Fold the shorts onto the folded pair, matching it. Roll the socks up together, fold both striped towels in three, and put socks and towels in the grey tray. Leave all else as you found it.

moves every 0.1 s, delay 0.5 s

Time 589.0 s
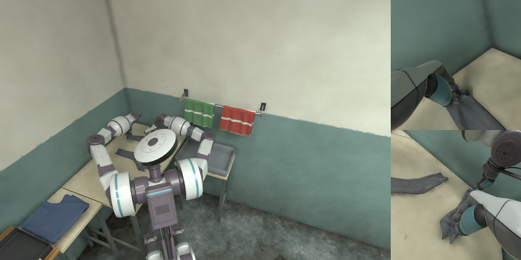C536 R401811635500600500401500516000t521550654i530561654m506561655e526771582 L343811657500600500591500458000t521455655i530437655m505438655e330743537

R496495470500508499500 L498495477
R496497469499507500500 L499496477
R495498469499507500500e501496500 L499498476499499499500
R495498473500506500500 L500499478
R495498477500505499500 L500499482499499500500
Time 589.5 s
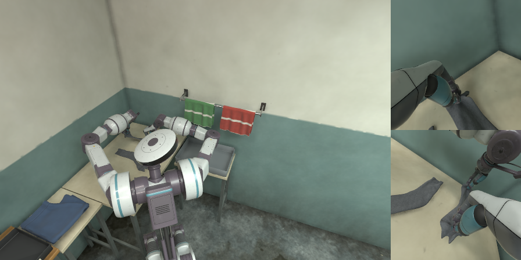C536 R402802623499600500408499538000t521549654i530561655m506560655e534766581 L341802650500600500592500460000t521455655i530437655m505438655e323738531

R497500483499503499500 L500500487
R498500489500502500500 L500500492
R499501495500501500500 L500501495
hold
R500500500 L500500500
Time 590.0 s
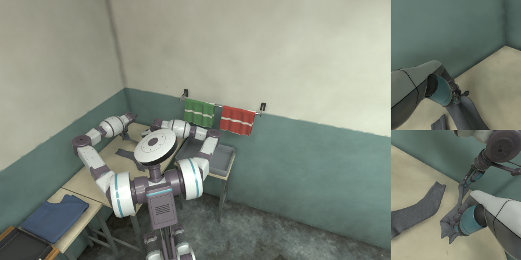C536 R399800606499600500414499551000t521549654i530561655m506560655e535764581 L341800637500600501592500461000t521455655i530437655m505438655e314736523

hold
hold
hold
hold
R501500497500501500500 L502500498
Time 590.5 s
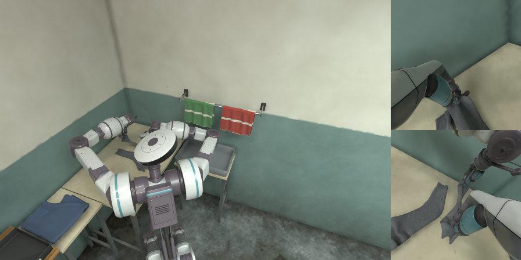C536 R398800601500600500416500554000t521549654i530561655m506560655e534764581 L341800633500600500592500462000t521455655i530437655m505438655e311736520

R503500493500502500500 L504500496
R505500489500503500500 L507500493e498496497
R506500485500504500500 L509500491
R507500481500505500500 L511500488
R507500479500506500500e505498498 L512500486
R506501477500507500500e503497499 L510500485
R505501477500508500500e499499500 L508500484
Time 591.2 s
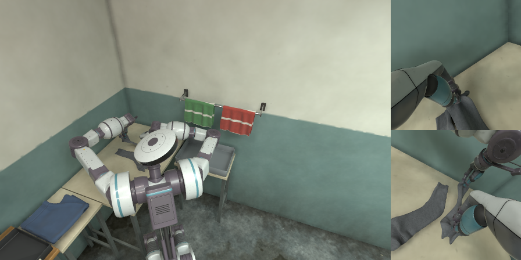C536 R399800598500600500417500556000t521549654i530561655m506560655e535764581 L343800631500600500592500462000t521455655i530437655m505438655e311735520

R502501476500508499500t501502499i499500500m499504500e494499503 L505501483
R499501476500508499500i500503500m499505500 L503501483
R495503477500508499500i500502500 L498504483
R492506479500506500500 L494507484
R490511482500505500500t502504499 L492511485e490501488
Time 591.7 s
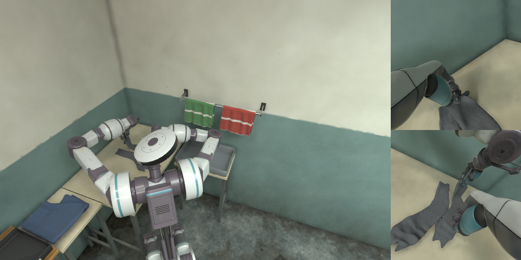C536 R403800588499600500424499565000t520550654i530561655m506559654e537764580 L348800624500600500592500462000t521455655i530437655m505438655e309734518

R490515485499504499500t502505499i500502500 L491515486
R490517486499504499500i500502500 L490517487
R490518487500504500500t501505499i500503500 L490518486
R490517487501504500500t501504499i500503500 L489517486
R490516485500503500500e482508502 L491516486
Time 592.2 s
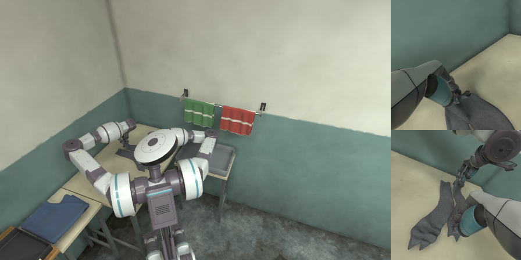C536 R401802576499600500433499575000t520548654i530561654m505564654e531765582 L347803615500600500592500462000t521455655i530437655m505438655e304735513

R492514487500503500500t501503499i501503500 L492514487
R493511489i501503500 L493511489
R495509491500502499500i501504500 L494508491
R497506494i500503500 L497506494
R498505497t502507498i500499499m501495499 L499506497
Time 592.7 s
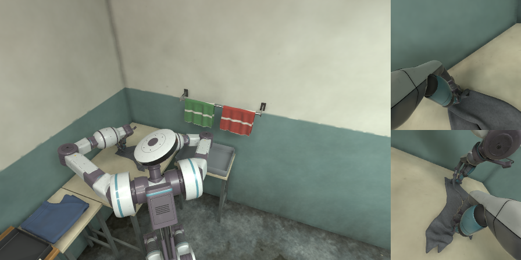C536 R394812567499600500440500580000t519548654i530561654m505564654e520772584 L341813607500600500592500462000t521455655i530437655m505438655e298740505

R500505499t502510497i500496498m501494499 L499505499e500500500
R500504500t502513496i500494498m501494499 L500504500e500499500
R500503501m500496499 L500503500e501498501
R500502501t503513496i499495498 L500503500e500500500
hold
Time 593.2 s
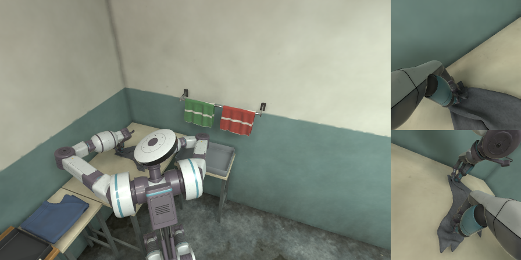C536 R392817563500600500442500581000t520548654i530561654m506564654e515775584 L339817603500600500592500462000t521455655i530437655m505438655e295742501

R500501500
hold
hold
R500498500m500498499
R500493500t502503499i499502500m500506501
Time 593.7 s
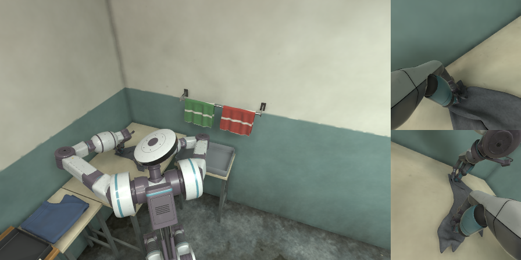C536 R392818563500600500442500581000t520550653i531561654m506560654e515776584 L339818603500600500592500462000t521455655i530437655m505438655e295741502

R500488501t502487501i501517502m500517502
R500484502t502479501i500527501m499528502
R501481502500497500500t502478501i500523501m500520500e503488502
R502479504500494500500t500484500i499516499m500515499e509484502
R506479509500492500500m501508499e517485500
R509482512500490501500t500496499e523488497
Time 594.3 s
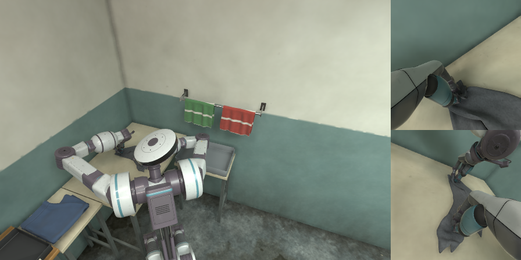C536 R392816563500600500442500581000t520550653i530563655m506562654e515775584 L339818603500600500592500462000t520455655i530437655m505438655e295742502

R512485515500489501500
R513488517499490500500
R514490518499491500500
R514493518500492500500
R513495517500493500500
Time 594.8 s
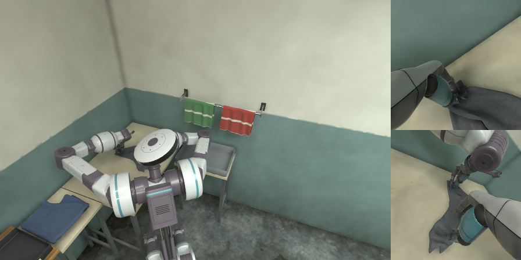C536 R394804566500600500433500574045t522526654i530590655m506591655e521767584 L339818603500600500592500462000t520455655i530437655m505438655e295742502

R511497515499495500500
R509498511499496500500
R506499507500497501500
R503500504e506497498
R500500502500500500500
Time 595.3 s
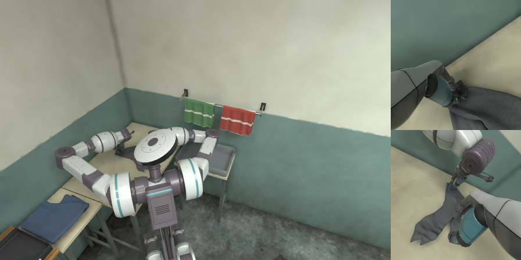C536 R401800575500600500422500563046t522525653i530591655m506592655e533764581 L339818603500600500592500462000t521455655i530437655m505438655e295742502

R500500501
hold
hold
hold
R498502503500501500500
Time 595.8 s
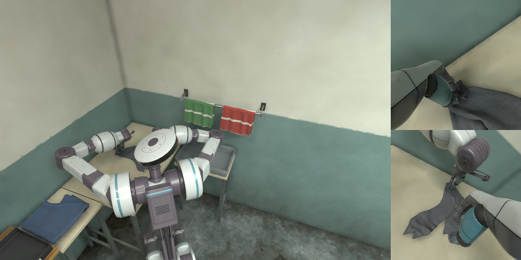C536 R405799579499600500419500558046t522525653i530591655m506592655e540763579 L339818603500600500592500462000t520455655i530437655m505438655e295742502

R496504507500502500500
R495507511500502500500
R494509513500503500500
R492513516500505500500
R491517518500506500500
R492520516500506500500
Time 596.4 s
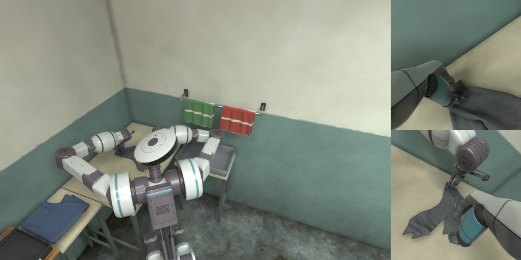C536 R404799580500600500419500559046t522525653i530591655m506592655e539764579 L339818603500600500592500462000t521455655i530437655m505438655e295742502

R493521513501506500500e492509501
R495521509501505500500e494508500
R496518506e497509499
R498514504500501500500e499507499
R499511502500501500500
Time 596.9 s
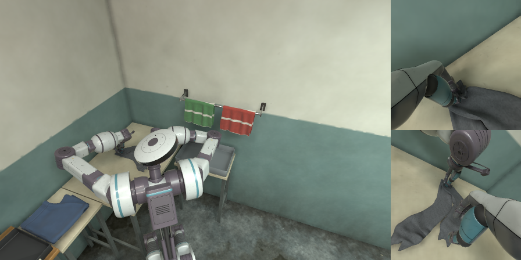C536 R401805587500600499424500565046t522525653i530591655m506592655e535767580 L339818603500600500592500462000t520455655i530437655m505438655e295742502

R499507501
R500505500
R500504500
R500505500
R500505500
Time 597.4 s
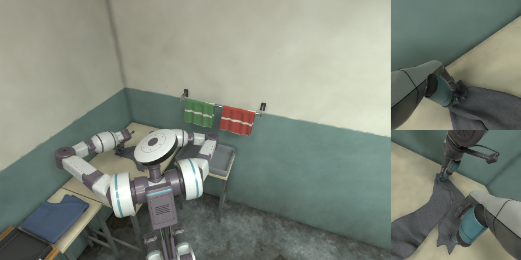C536 R399815592500600499429501570046t522525653i530591655m506592655e533772580 L339818603500600500592500462000t520455655i530437655m505438655e295742502

R500504500
Ri500501500
hold
hold
Rt500504500i500496500m500497500 Lt503476492i499515494m501506497
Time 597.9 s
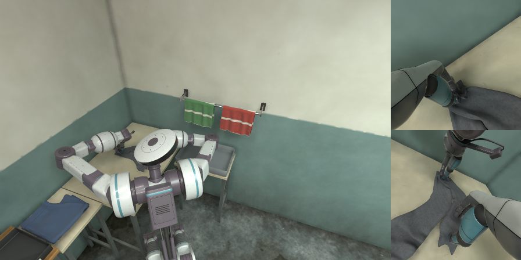C536 R398818592500600500429500570046t522525653i530590655m506591655e533774580 L339818603500600500592500462000t520455655i530437655m505438655e295742502

Rt500505500i500494500m500495500 Lt505464486i498523490m501510495
Lt506459481i498527487m501511493
Rt500504500i500494500m500495500
Rt500504500i500494500m500495500 Lt505459481m502510494
Ri500494500
Rt500504500i500494500m500495500
Rt500504500i500494500m500496500
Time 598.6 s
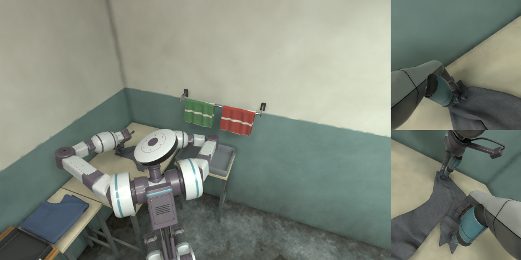C536 R398818592500600500429500570038t522529653i529586655m506587654e533774580 L339818602500600500592500462000t521454655i531437655m505439654e295742502

Rt500504500i500494500m500496500
Rt500504500i500494500m500496500
Rt500504500i500493499m500496500
Rt500505500i500493499m500496500
Rt500505500i500494500m500496500
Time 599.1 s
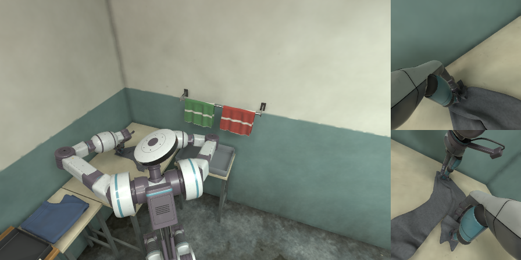C536 R398818592500600500429500570028t522532653i529579655m506581654e533774580 L339818602500600500592500462000t521453654i531436655m507439654e295742502

Rt500505500i500495500m500496500
R500503501500500500500t500505500i500495500m500496500
Rt500505500i500494500m500496501
Rt500506500i500494500m500496501
Rt500506500i500495499m500495500
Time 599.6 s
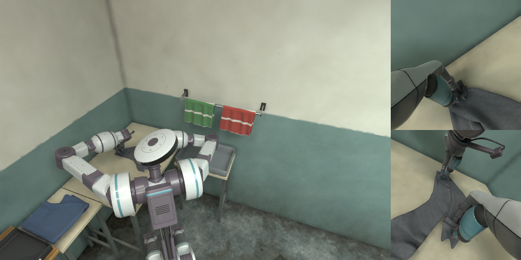C536 R398818592500600500429500570013t522539653i529569655m506574654e533774580 L339818602500600500592500462000t521453654i531436655m507439654e295742502

Rt500507500m500494500
Rt500502499m500494500
Rm500494500
Rt500511497i500493498m500498499
Rt502525492i499485494m500495496
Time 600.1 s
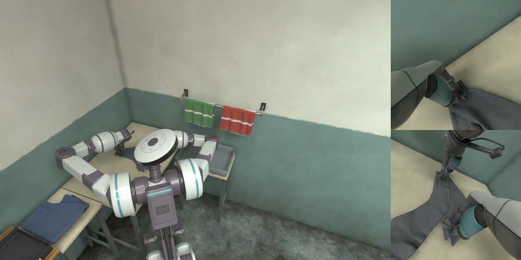C536 R398818592499600500429500570003t522543654i530564655m506568655e533774580 L339818602500600500592500462000t521453654i531436655m507439654e295742502

Rt504538485i499477489m500491494
Rt505541482i498474488m501490494
hold
Rt505540482
Rm500492496
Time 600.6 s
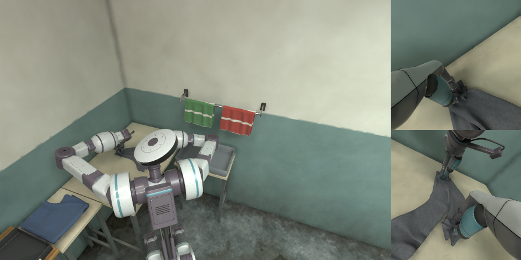C536 R398818592500600500429500570000t521544654i530563655m506563654e533774580 L339818602500600500592500462000t521453654i531436655m507439654e295742502

hold
hold
hold
hold
hold
hold
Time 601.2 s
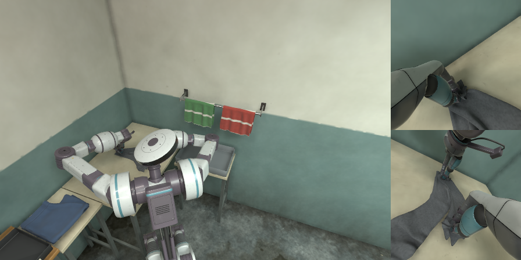C536 R398818592500600500429500570000t521546654i531563655m506560653e533774580 L339818602500600500592500462000t521453654i531436655m507439654e295742502

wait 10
R501500500 L499500501
R502497499500501500500 L499498502
R503492497 L500495504
R504487495500501500500 L501491505
R504483493500502500500 L502487506
R504482490500502500500e500488502 L503484507
R502482488500502500500 L503483509
R501484486500503499500 L503484510
R500486484500504499500 L505486510
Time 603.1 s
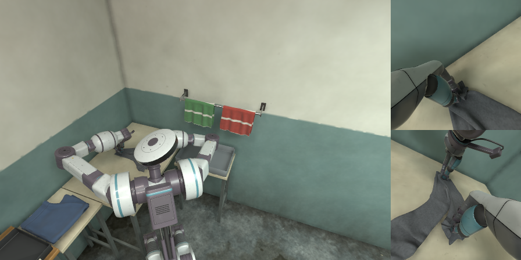C536 R399816591500600500429500571000t521546654i531563655m506560652e534773580 L339816604500600500592500462000t521453654i531436655m507439654e296741502

R499489482 L506487509e506491507
R497491483500503500500 L506489508
R497493485 L505491507
R497496489499502499500 L503495505
R498498493 L502496504
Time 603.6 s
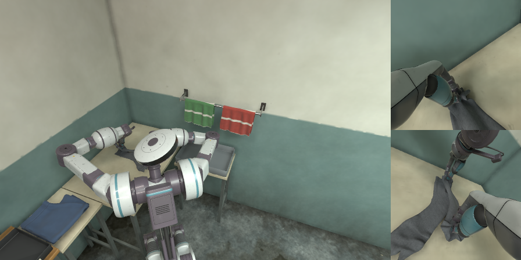C536 R401807586500600500432500574000t521546654i531563655m506560653e533768581 L340808608500600500592500462000t521453654i531436655m507439654e298738505

R499499496
R500500498500500500500
hold
R500500500
hold
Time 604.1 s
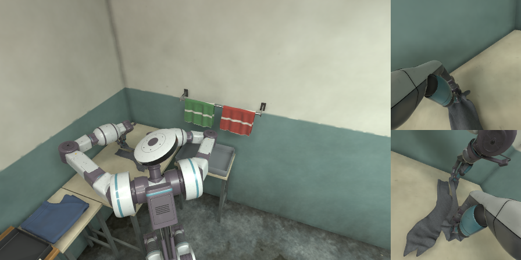C536 R399803577500600500436500577000t521546654i531563655m506560653e528767583 L343803612500600500592500462000t521453654i531436655m507439654e301735508

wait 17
Lm500511494
hold
hold
hold
hold
hold
hold
hold
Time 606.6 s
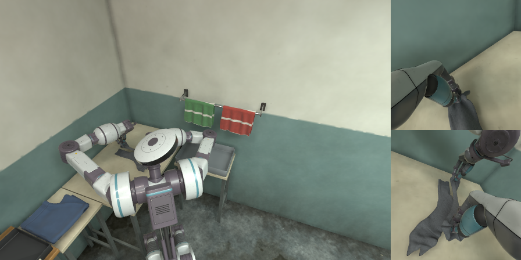C536 R399803576500600500436500577000t521546654i531563655m506560653e527767583 L343803612500600500592500462000t521453654i531436655m506439654e301735509

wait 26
R499502498 L500502499
R498504496500501500500 L499504498
R497506494 L498507497
R496508492500501500500 L497508495
R494511490500502500500 L496510493
R493513488500502500500e489505502 L495512492
R493513487500502500500 L495513491
R494512487500502500500 L496513491e494503492
R494513487500502500500 L496513490e495502493
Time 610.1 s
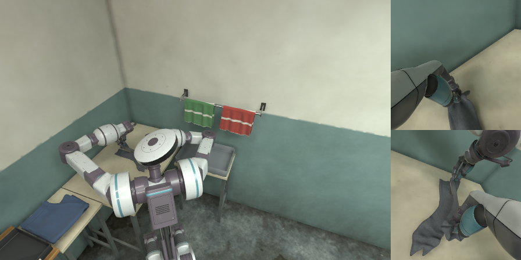C536 R398805574500600500437500578000t521546654i531563655m506560653e525768583 L343805611500600500592500462000t521453654i531436655m506439654e300737508

R494512487500502500500 L496512490
R494510488 L495511491
R495509490500501500500 L496508492
R496507492 L498506494
R498505495 L498504496
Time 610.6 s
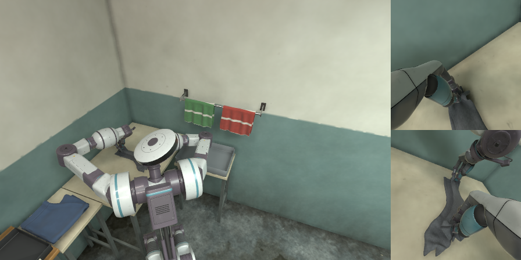C536 R394812567500600500440500580000t521546654i531563655m506560653e519772584 L340812606500600500592500462000t521453654i531436655m506439654e297739504

R499504498 L499504498
R500505499 L500505499
R500505500 L500505500
R500504500 L500504500
hold
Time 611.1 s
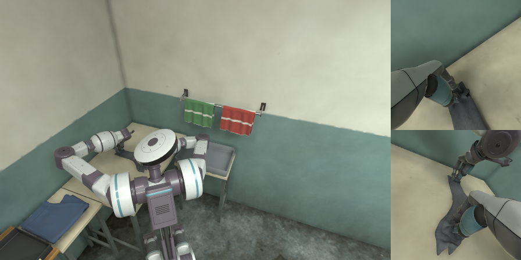C536 R392816562500600500442500581000t521546654i531563655m506560653e515776584 L339816602500600500592500462000t521453654i531436655m506439654e295741501

R500503500
hold
hold
hold
hold
hold
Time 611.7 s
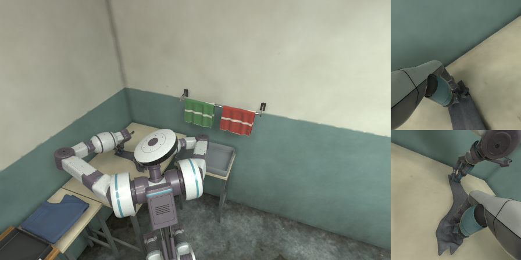C536 R392817562500600500442500581000t521546654i531563655m506560652e514777583 L339818601500600500592500462000t521453654i531436655m506439654e295742501

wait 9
R501503499t505536484i497477489m501495497 L498502501t505464484i498524489m500508495
R502503498t502516493i498497498m500508500 L497502502t502484493i499506497m500495499
R502503497t501490499i499516501m500522502 L496502502t501510499i500484500m500478501
R502503497t500477500i499525500m499528502 L496502502t501521499i500477500m500471502
R502502497t501473501i499524500m500525502 L496502502t501525500i500475500m500475501
R502502497t500477500i499523497m500518500 L497501501t500522500i499479498
R502502498t500485499i500516497m500512500 L497501501t500515499i500485497m500497499
R502502498i500511497 L497501502i500490498
R502502497m500504500 L497501502i500500501
R502501497t501514499i500496501m500499500e499497500 L497500501t500501500i500506502
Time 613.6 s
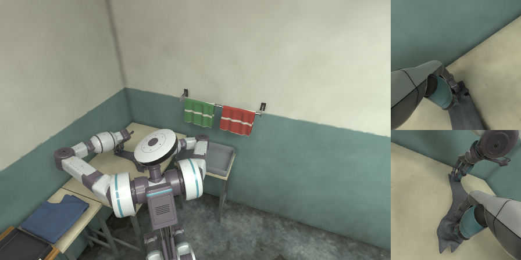C536 R392818561499600500442500581025t521536653i530579655m506583654e515777583 L337818602500600500592500462026t521464653i530420655m506416655e294742500

R502501497t502531495i500484500m500492499 L497500501t500498500
R502501497t503543490i500475498m500486498 L497500501t500496501
R502501498t503532491 L497500502t500494501i500502500
R502501498t502517495i500487498m500491499 L497500502t500494501
R503501497t500502502i500495500m500495500 L497501501t501494500
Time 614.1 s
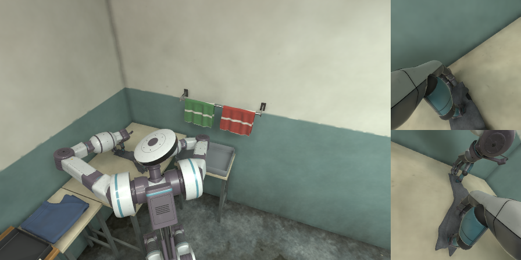C536 R393818559499600500442500581060t521518652i529599652m506597654e515777583 L335818603500600500592500462056t521483652i530404654m506409654e294743500

R502500497t499496504i500498501m500497501 L497500501t501495500
R501497498t498491504i500500501m500499501 L497495501t501494500e499494498
R501493499t499492504m500499501 L498490501
R501488500t499493503i500501501 L500484500t500496500
R500484501t499494503i500502501 L501479499500501500500t499500500
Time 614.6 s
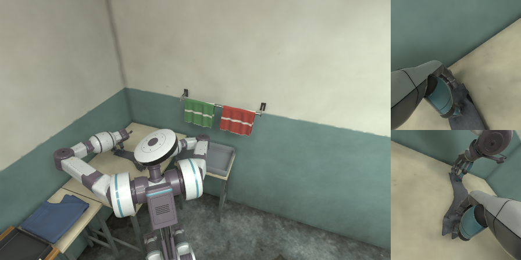C536 R394818558499600500442500581004t524557645i530579652m506583652e516777583 L334818604500600500592500462048t521478653i530410655m506409654e294743500

R499485500 L500477498500505500500
R500489499m500499501e498489502 L500479495500510500500t500502500e493489486
R501493499t500491501i500500501e499492501 L500482490500514500500e490490479
R501494499t500488501i500503501m500503501 L500483486500515500500t500501500e487494474
R501495498t500486500i500506500m500507500 L500485481500515500500e486497471
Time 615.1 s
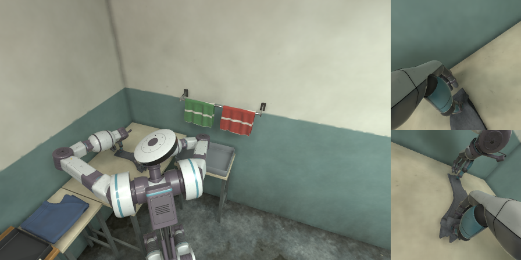C536 R395815557500600500442500581013t522548651i530579653m506581653e516776584 L333814604500600500592500462043t522473653i530410655m506409654e294740499

R501495498t500488500i500509500m500509500 L500485477500515499500e486495468
R502496498m500507500 L500487474500515499500
R502496498 L500488472500515499500
R503498497 L500491470500515499500
R502498497 L500492470500515500500
